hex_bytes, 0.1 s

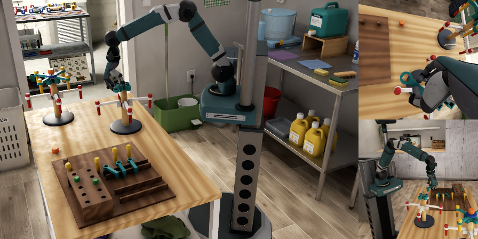R -285 711 1700, 54 82 -19, -78 57 25, 5, tips 18 32 107, 18 59 109, 7 44 65. Base. Camera 978, 0 46 89, 100 0 0

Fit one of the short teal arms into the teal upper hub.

7A482A7757FD91196FFFF800800800800800800800800800800800800
